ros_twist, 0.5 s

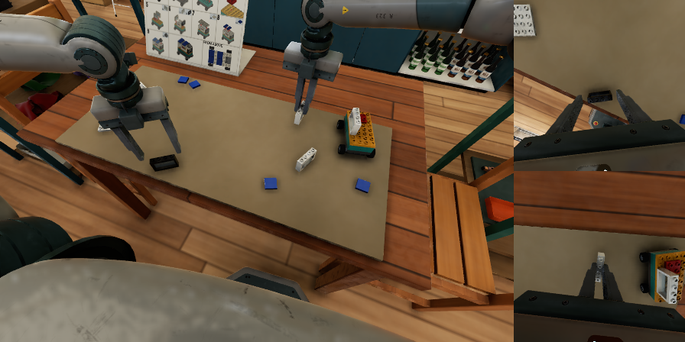R 646 31 75, 0 0 -100, -17 -99 0, 14. L 391 356 72, 0 0 -100, 50 -86 0, 81. Base. Camera 123 22 514, 52 15 -84, 27 -96 0

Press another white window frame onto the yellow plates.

right_twist: {linear: {x: -0.031, y: -0.219, z: 0.164}, angular: {x: 0.00, y: 0.01, z: 0.32}}
right_gripper: {position: 0.000}
left_twist: {linear: {x: 0.000, y: 0.000, z: 0.000}, angular: {x: 0.00, y: 0.00, z: 0.00}}
left_gripper: {position: 0.081}
cmd_vel: {linear: {x: 0.000, y: 0.000}, angular: {z: 0.000}}
